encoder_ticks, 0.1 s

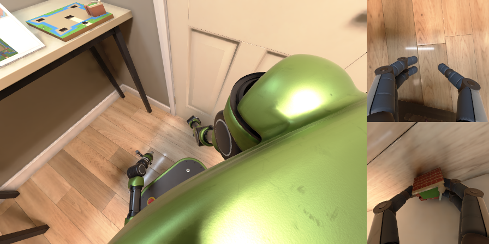R joints 28 17 33 -34 -84 -1, 336 -490 31, -3 -42 -91, 100 -7 0, 49, tips 0 -33 145, 12 33 147, -12 32 146. L joints -29 -17 99 27 -42 105, 414 42 178, 42 7 -90, 16 -99 0, 41, tips 0 30 146, 12 -29 147, -12 -28 147. Torso joints 92. Base. Camera 83 -42 1080, 38 -31 -87, -62 -78 0
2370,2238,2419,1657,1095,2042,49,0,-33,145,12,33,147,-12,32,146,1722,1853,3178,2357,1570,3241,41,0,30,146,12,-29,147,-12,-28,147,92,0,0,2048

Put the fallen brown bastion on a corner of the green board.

2370,2238,2420,1657,1094,2042,30,0,-15,140,12,18,144,-12,19,143,1722,1853,3178,2357,1570,3241,41,0,30,146,12,-29,147,-12,-29,147,92,0,0,2048
